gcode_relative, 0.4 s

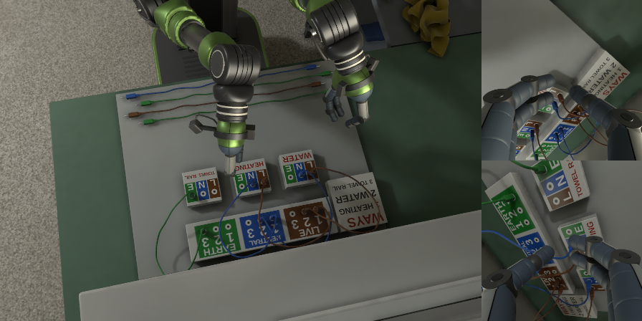R 669 -51 156, 30 -2 -95, -91 30 -30, 17, tips 0 -17 145, 12 16 147, -12 17 147. L 609 222 156, 33 3 -94, 82 49 30, 17, tips 0 17 145, 12 -16 146, -12 -16 146. Base. Camera 899 -114 992, -27 9 -96, 20 98 4

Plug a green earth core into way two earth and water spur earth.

T1 G91 G1 X-65.6 Y-65.6 Z-12.5 A-17.9 B11.1 C6.3 S16.6
T2 G91 G1 X-40.3 Y19.7 Z-4.6 A15.4 B12.6 C-8.3 S16.7
